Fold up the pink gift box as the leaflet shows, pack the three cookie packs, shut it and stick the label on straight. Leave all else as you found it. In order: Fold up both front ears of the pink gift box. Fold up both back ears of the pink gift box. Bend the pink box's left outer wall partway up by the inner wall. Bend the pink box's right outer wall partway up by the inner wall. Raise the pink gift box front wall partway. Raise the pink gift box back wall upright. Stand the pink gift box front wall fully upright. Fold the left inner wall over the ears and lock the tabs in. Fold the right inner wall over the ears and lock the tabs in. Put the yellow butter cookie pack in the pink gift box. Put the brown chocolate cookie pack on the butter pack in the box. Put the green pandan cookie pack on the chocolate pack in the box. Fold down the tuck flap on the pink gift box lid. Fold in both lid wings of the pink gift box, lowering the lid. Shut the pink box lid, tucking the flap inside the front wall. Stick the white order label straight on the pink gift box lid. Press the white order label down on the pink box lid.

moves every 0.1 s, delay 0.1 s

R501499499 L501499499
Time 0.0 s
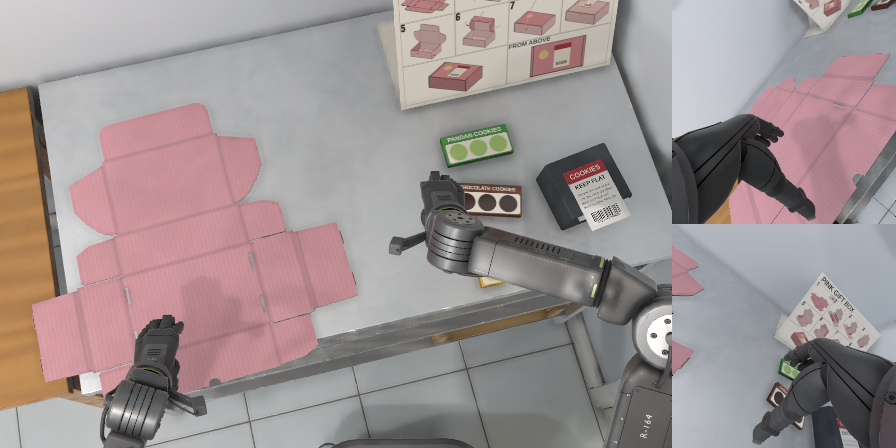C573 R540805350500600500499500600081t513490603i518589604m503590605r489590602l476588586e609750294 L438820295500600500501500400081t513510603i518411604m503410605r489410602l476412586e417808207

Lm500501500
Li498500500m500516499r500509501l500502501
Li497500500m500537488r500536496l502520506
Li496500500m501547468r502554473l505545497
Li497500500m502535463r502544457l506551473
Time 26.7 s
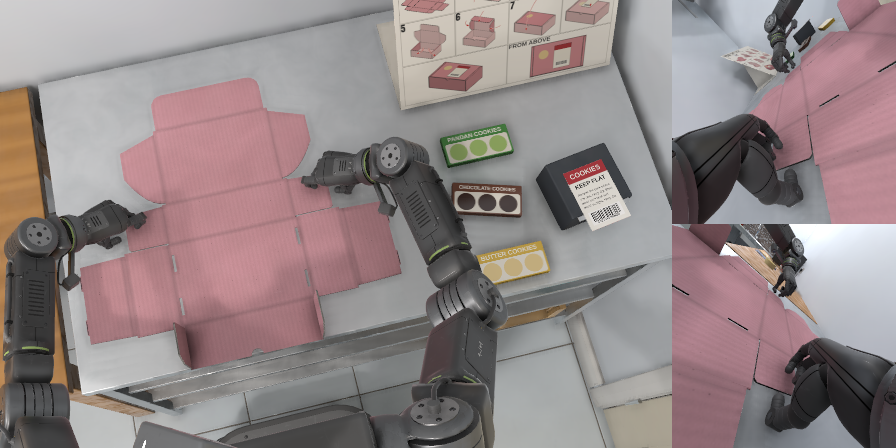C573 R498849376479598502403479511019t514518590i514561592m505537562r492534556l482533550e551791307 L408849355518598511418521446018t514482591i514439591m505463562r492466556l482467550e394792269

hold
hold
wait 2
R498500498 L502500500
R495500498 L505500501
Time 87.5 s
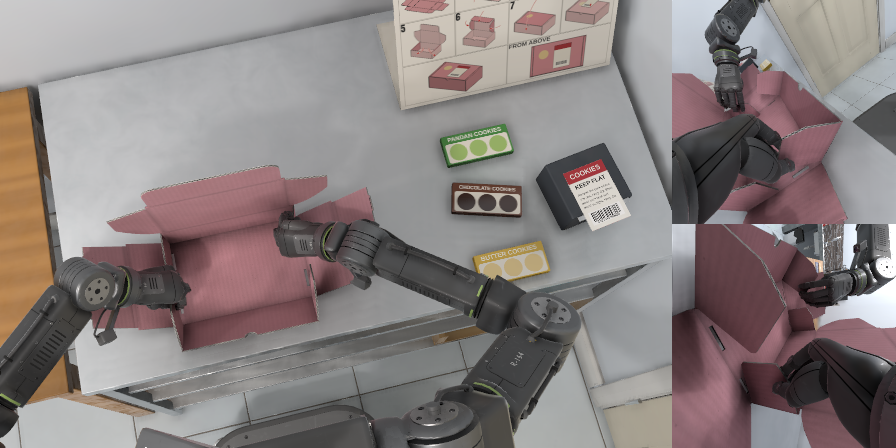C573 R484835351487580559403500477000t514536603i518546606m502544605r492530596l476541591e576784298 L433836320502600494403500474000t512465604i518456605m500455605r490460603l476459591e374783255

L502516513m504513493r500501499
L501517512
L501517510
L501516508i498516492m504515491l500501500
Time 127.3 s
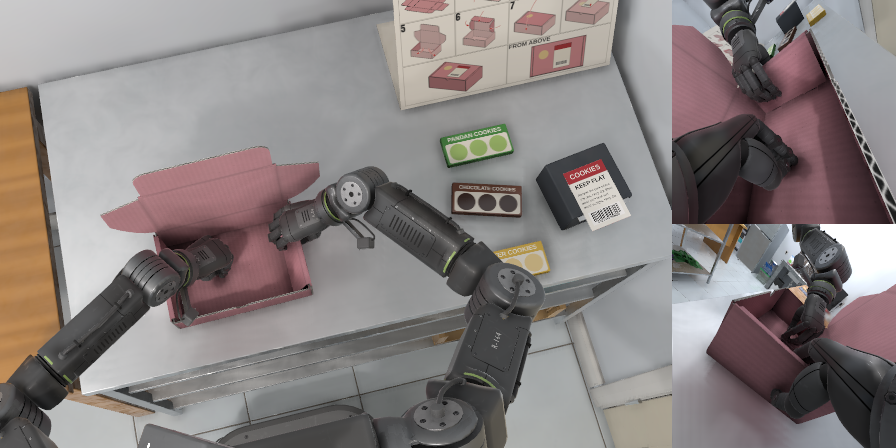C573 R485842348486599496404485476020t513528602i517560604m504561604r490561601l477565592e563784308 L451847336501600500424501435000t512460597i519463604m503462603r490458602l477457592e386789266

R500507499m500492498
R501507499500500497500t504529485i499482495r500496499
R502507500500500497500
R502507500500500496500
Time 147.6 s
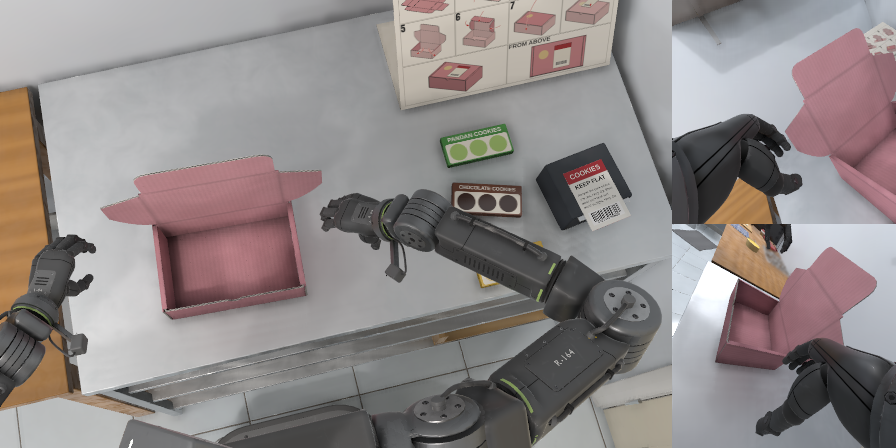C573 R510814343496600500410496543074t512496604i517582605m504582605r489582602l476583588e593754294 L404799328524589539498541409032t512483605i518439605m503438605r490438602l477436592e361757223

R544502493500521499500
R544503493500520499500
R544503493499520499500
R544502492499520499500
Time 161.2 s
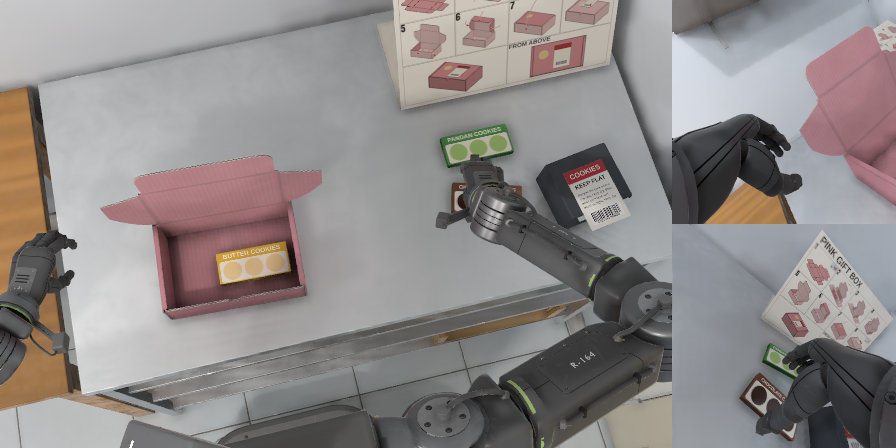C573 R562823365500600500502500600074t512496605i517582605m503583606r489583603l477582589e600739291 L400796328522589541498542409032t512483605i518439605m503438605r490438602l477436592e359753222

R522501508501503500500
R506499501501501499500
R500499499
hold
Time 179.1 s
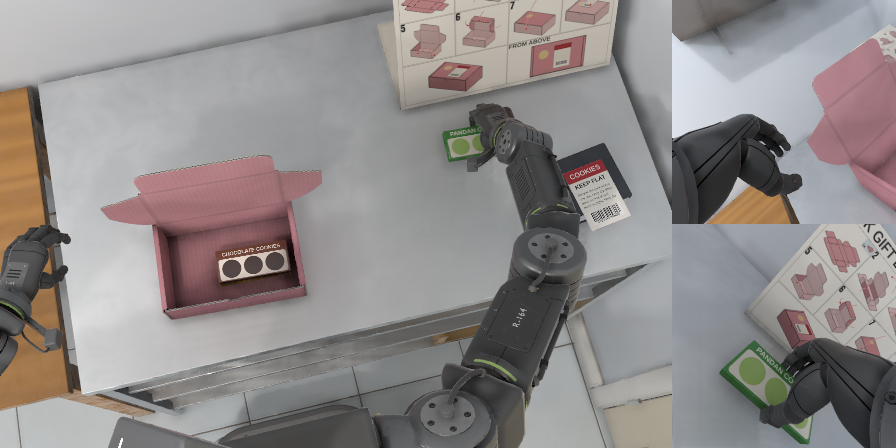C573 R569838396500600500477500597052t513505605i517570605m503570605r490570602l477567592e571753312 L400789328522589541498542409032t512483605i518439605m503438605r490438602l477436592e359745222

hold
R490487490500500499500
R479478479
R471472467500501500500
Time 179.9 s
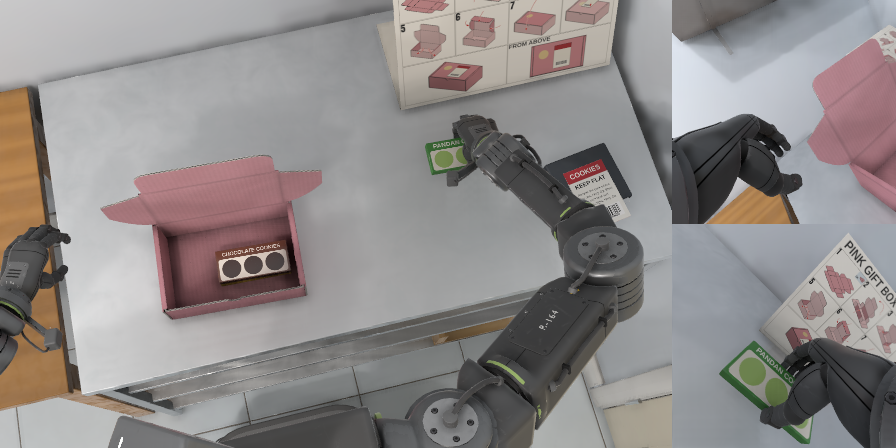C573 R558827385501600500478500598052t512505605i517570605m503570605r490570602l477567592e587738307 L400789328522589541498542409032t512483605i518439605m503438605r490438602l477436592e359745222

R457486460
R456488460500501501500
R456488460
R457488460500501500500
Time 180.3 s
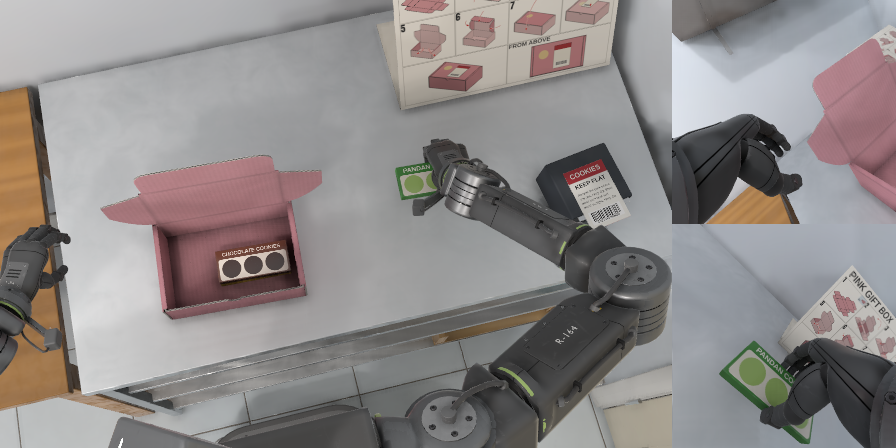C573 R543822371501600500479500598052t512505605i517570605m503570605r490570602l477567592e592738301 L400789328522589541498542409032t512483605i518439605m503438605r490438602l477436592e359745222

R457488460500501500500e498504501
R457489459e495506504
R457489460e492508506
R455491465499501502500e488513509
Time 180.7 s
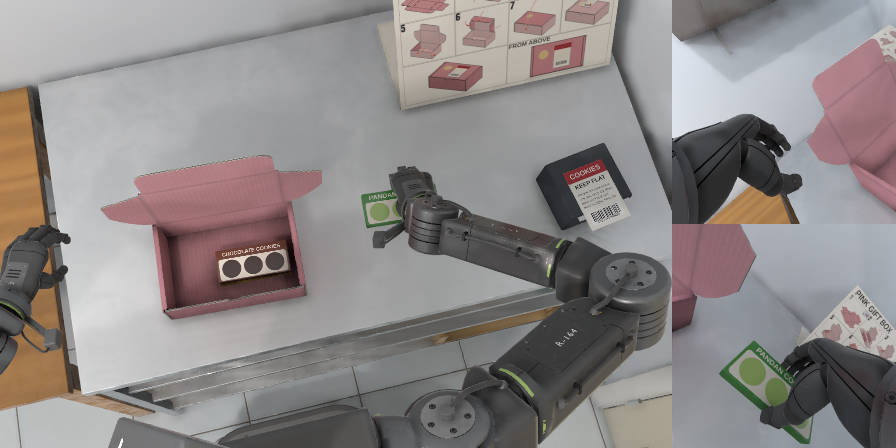C573 R528818357501600501481499598052t512505605i517570605m503570605r490570602l477567592e592740300 L400789328522589541498542409032t512483605i518439605m503438605r490438602l477436592e359745222

R452494475499501504500e481517514
R448498483499500506500
R445499488498500507500
R445500490498500507500
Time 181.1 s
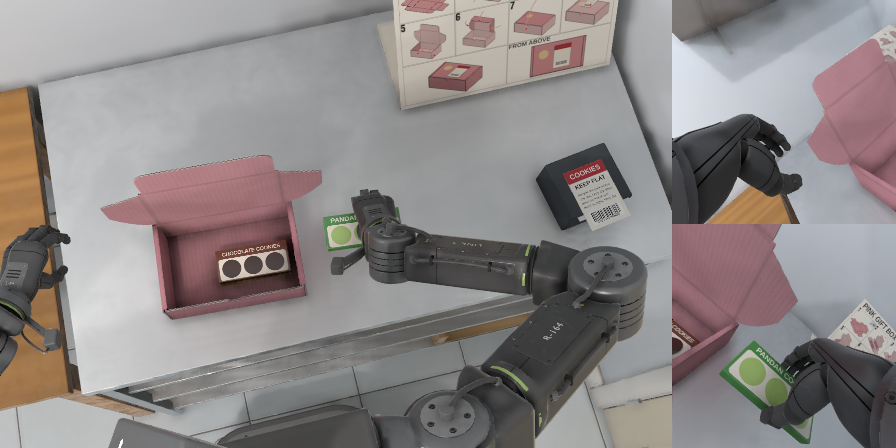C573 R512816347497600500482499598052t512505605i517570605m503570605r490570602l477567592e586745304 L400789328522589541498542409032t512483605i518439605m503438605r490438602l477436592e359745223

R445499491498500507500
R445499490499500507500e464520516
R445499490499500508500e462519515
R449501491499500506500e462518513
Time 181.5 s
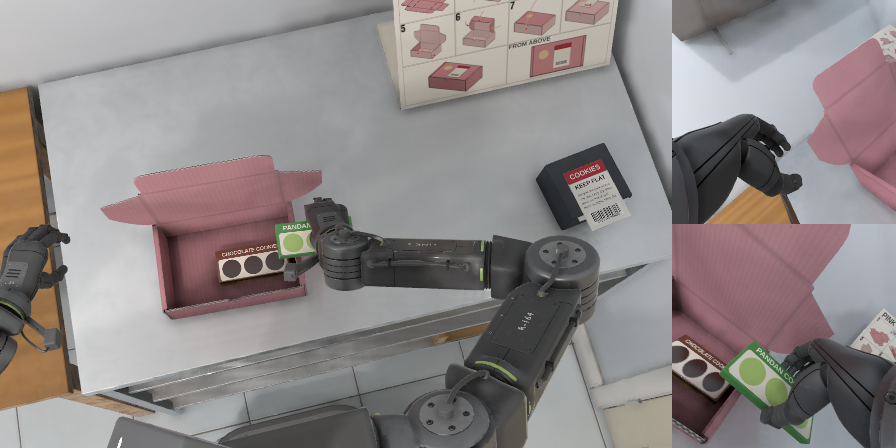C573 R492816344489599497482500598052t512505605i517570605m503570605r490570602l477567592e574753310 L400789328522589541498542409032t512483605i518439605m503438605r490438602l477436592e359745222

R455504492e463518510
R461507493500500501500e464516508
R464508494t499512500i501493500r499499500
R470511495501500498500
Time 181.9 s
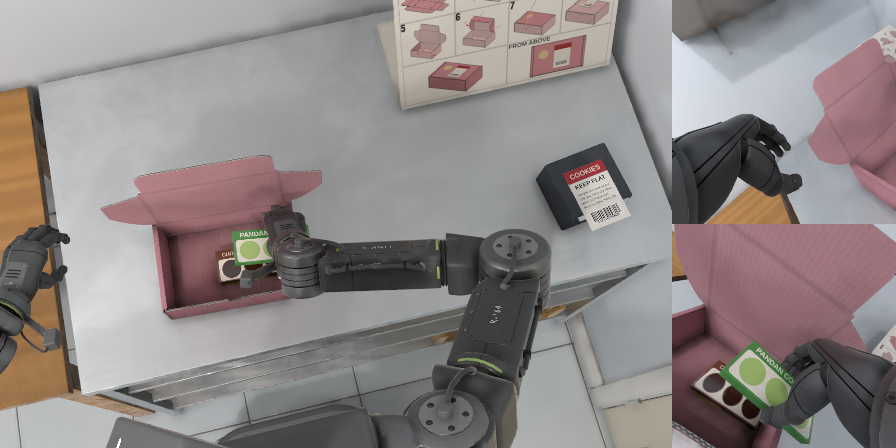C573 R475817341484599496482501598052t512505605i517570605m503570605r490570602l477567592e561760314 L400789328522589541498542409032t512483605i518439605m503438605r490438602l477436592e359745222

R480517496502500494500
R489522497502500490500
R494525498503500488500
R497526499502500489500
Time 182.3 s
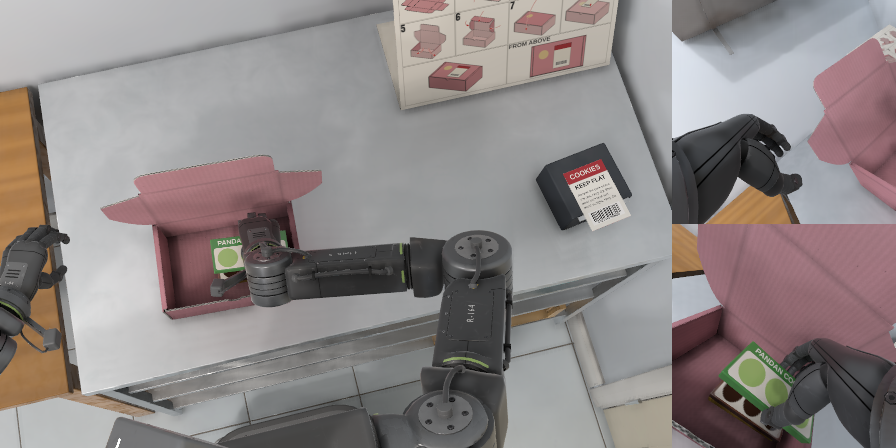C573 R466823339490599498482500598053t512505605i518570605m503570605r489570602l477567592e550764315 L400789328522589541498542409032t512483605i518439605m503438605r490438602l477436592e359745222

R499526499e482507498
R500524499
R501520499
R502515499
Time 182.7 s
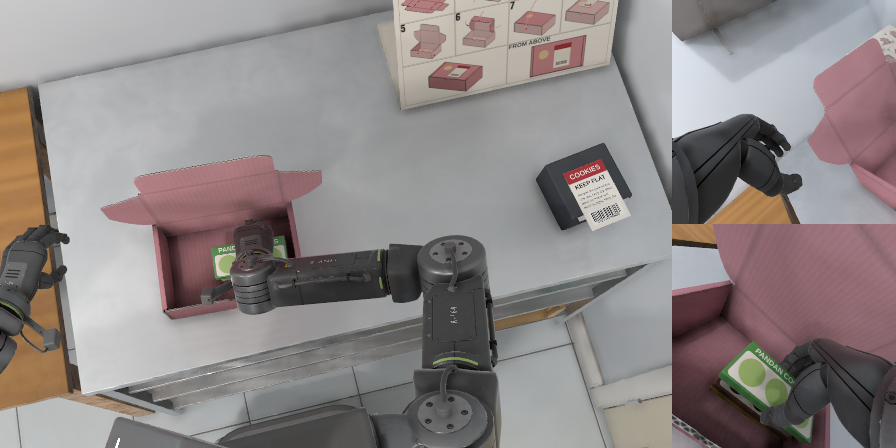C573 R465831339500600500482500598053t512505605i518569605m503570605r489570602l477567592e543767314 L400789328522589541498542409032t512483605i518439605m503438605r490438602l477436592e359745222

Rt501513500
hold
hold
R501499499501500500500
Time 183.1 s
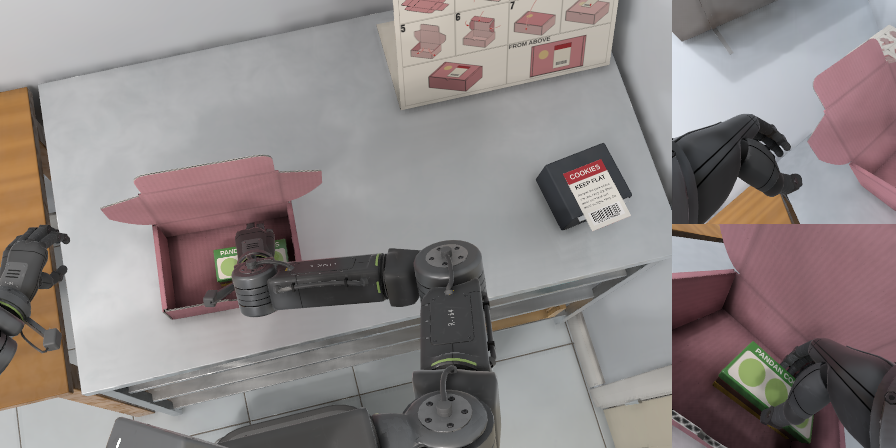C573 R466836339500600500482500598053t512505605i518570605m503570605r489570602l477567592e543768313 L400789328522589541498542409032t512483605i518439605m503438605r490438602l477436592e359745222

hold
hold
hold
hold
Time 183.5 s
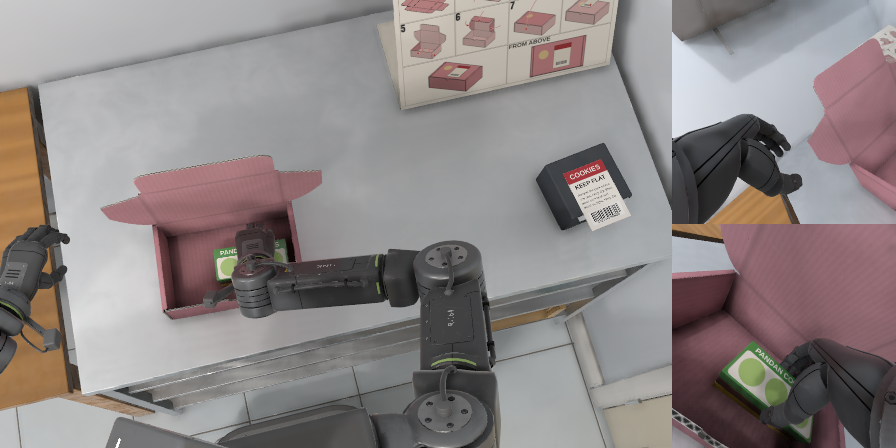C573 R466836340500600500482500598053t512505605i518570605m503570605r489570602l477567592e543769312 L400789328522589541498542409032t512483605i518439605m503438605r490438602l477436592e359745222

hold
R501500500
R502500500
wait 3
Rt501510500i499494500m501497500r501499500
Rt500504500i500498500m500499500r500499500
R500499500t500499500i500501500m500501500r500501500
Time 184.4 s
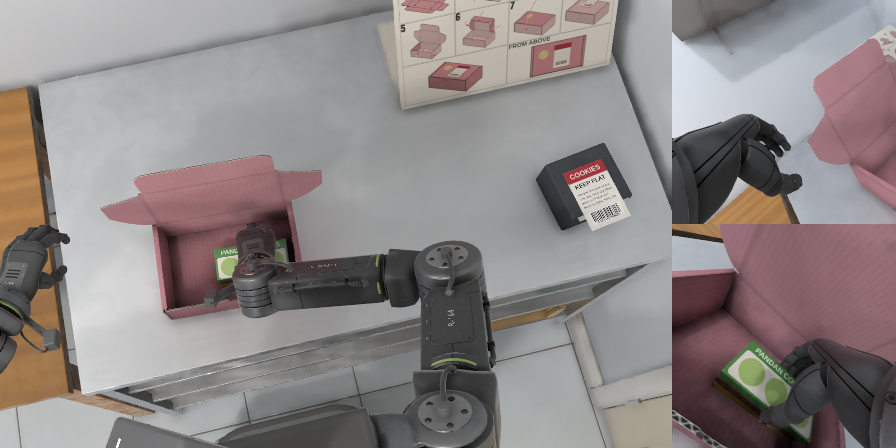C573 R466836340500600500482500598053t512505605i518570606m503570605r489570602l477567592e543769312 L400789328522589541498542409032t512483605i518439605m503438605r490438602l477436592e359745222

R500497500499500500500l500502500 L503496500501500500500
R500483500499500501500t500499500i500502500m500502500r500502500l500503500 L510484508503498498500
R502468499500500502500t500498500i500502500m500503500r500503500l500503500 L518470518505496496500
R510463495501498503500t500495500i500506500m500506500r500507500l500505500e520486508 L524459525507495495500
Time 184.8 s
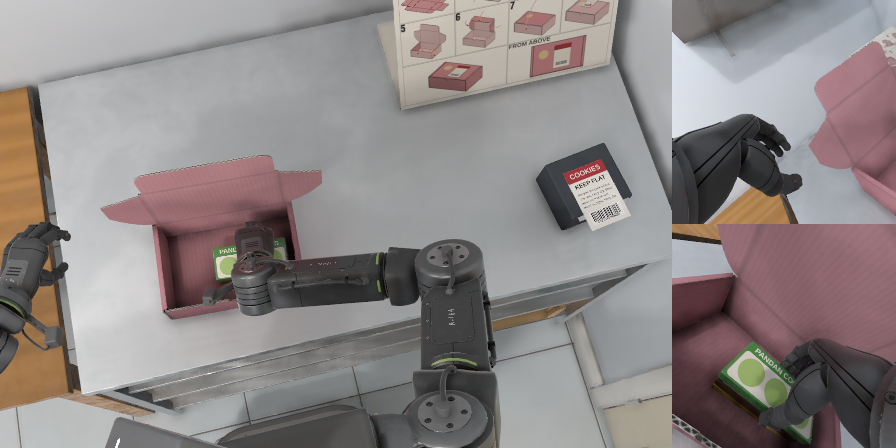C573 R465833340500600500482500598057t512502605i518572606m503572605r489571602l477569592e543768313 L401786330523588542499544410032t512483605i518439605m503438605r490438602l477436592e359746223

R518468490502495503500t500494500i500508500m500508500r500509500l500511497 L526455527508495494500
R524474486502493502500t500497500 L526454527509495494500
R526477485503493502500 L528456527509495494500
R532486484503492503500t500501500l499503499 L535468524507496496500
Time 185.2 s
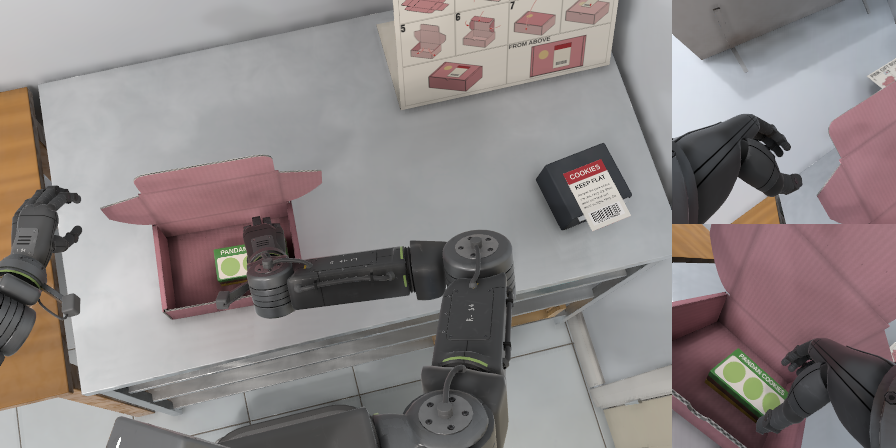C573 R471822337496600502476497597070t512497605i518580606m503580605r489580602l477580589e552764315 L409771340526582552508552415032t512483605i518439605m503438605r490438602l477436592e363755231

R538496484503491504500 L544482520
R543503484503490505500r501500500e551484482 L550491517503499499500
R542505485503490505500 L552494516502499499500
R530508488502493504500l500499501 L552495516502499498500
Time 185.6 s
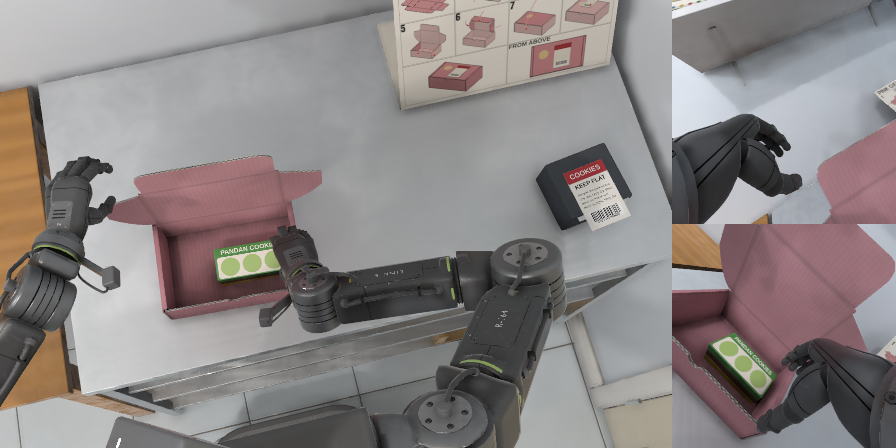C573 R484820332491599505466492594070t512498605i518580606m503580605r489581602l476582589e567759311 L424764348526578557512556418032t512483605i518439605m503438605r490438602l477436592e373767244

R515510493 L552496517e541523538
R504512497 L551497517502499499500e542518536
R500512499 L547498516502499499500
R500509500 L533507510
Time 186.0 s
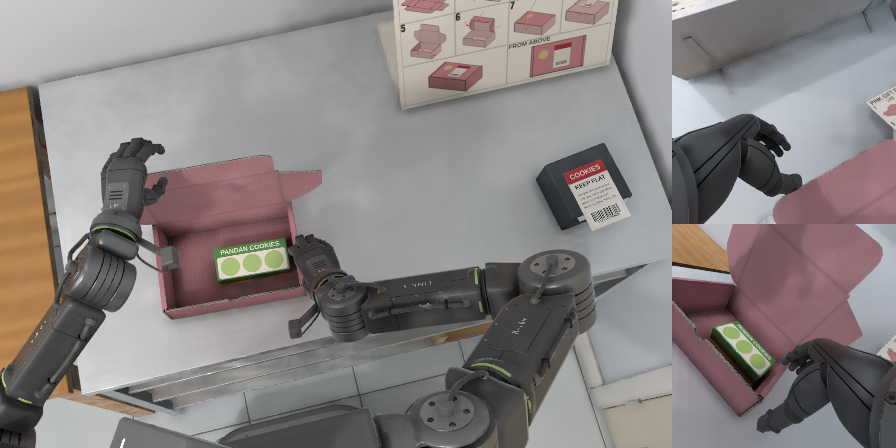C573 R489824330488599506462490592070t512498605i518580606m503580605r490581602l477581589e575757306 L442763355527577558514557419032t512483605i518439605m503438605r490438602l477436592e387775257

R500504499l500501500 L517517503
L505517499
hold
hold
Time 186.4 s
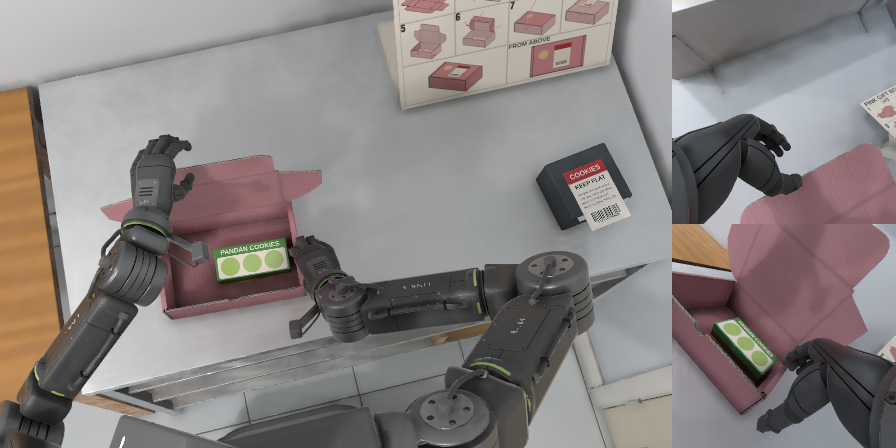C573 R490826330488599506462490592070t512498605i518580606m503580605r490581602l477581590e575758306 L449767357527576559515558420032t512483605i518439605m503438605r490438602l477436592e395779260

hold
hold
hold
hold
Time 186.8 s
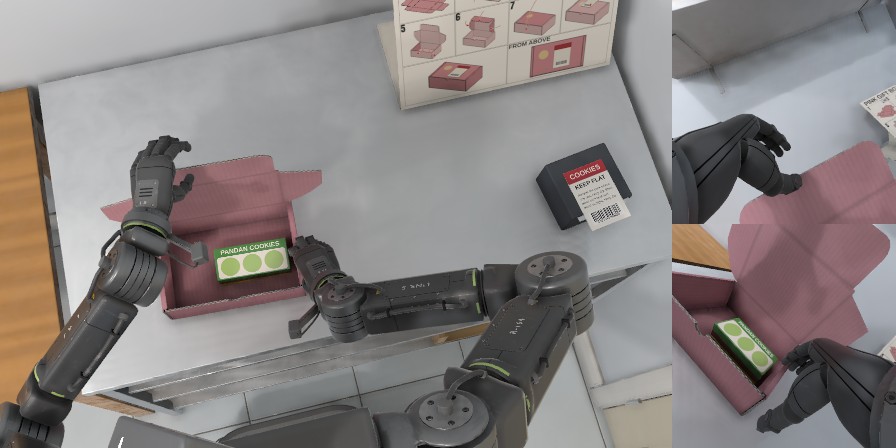C573 R489826330488599506462490592070t512498605i518580606m503580605r490581602l477581590e575758306 L448768357527576559515557420032t512483605i518439605m503438605r490438602l477436592e395780259

R499499499
hold
hold
L500499499
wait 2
R500501499 L500499498
R500503499
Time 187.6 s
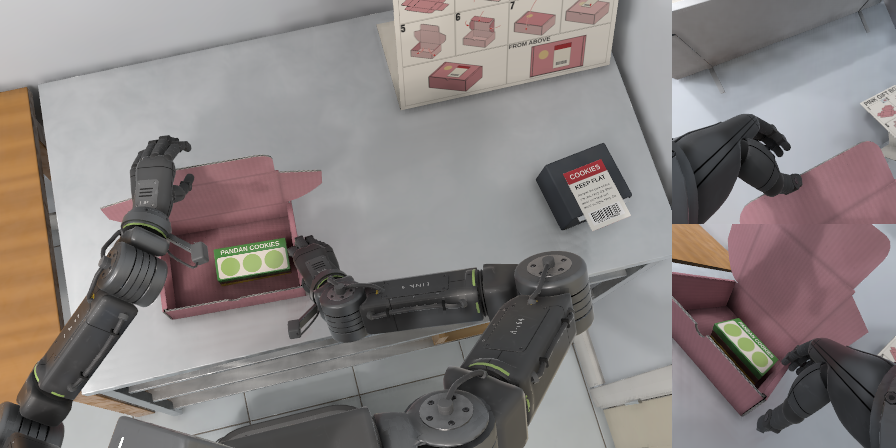C573 R489826330488599506462490592070t512498605i518580606m503580605r490581602l477581590e575758306 L448768357527576559515558420032t512483605i518439605m503438605r490438602l477436592e395780259

R499505499
R499506498
R500505499
hold
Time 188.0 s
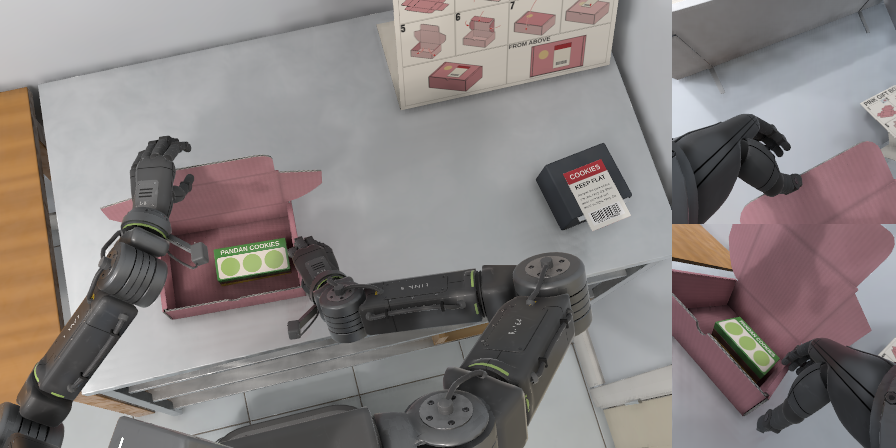C573 R489827330488599506462490592070t512498605i518580606m503580605r490581602l477581590e574759306 L448768357527576559515558420032t512483605i518439605m503438605r490438602l477436592e395780259

R501502499
hold
hold
R500502499 L500507500t501495500i500506500m500505500r500505500l500505500
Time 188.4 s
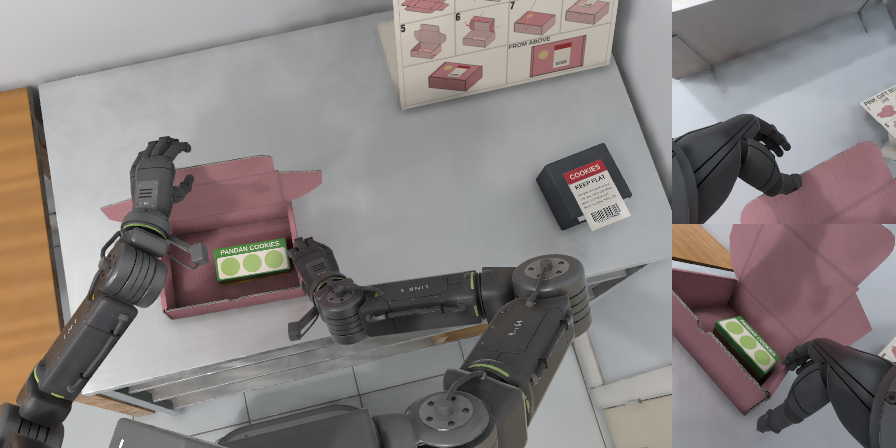C573 R489828330488599507462489592070t512498605i518580606m503581605r490581602l477581590e574759305 L448768356527576559515558420032t512483605i518439605m503438605r490438602l477436592e395780259

R500504499 L499515500
Rm500500501 L499521499t500495500m500505500r500505500l500505500
L499522499t501492498i500504499m500502499
R500505500 L498523500t500499500i499500500m500501500
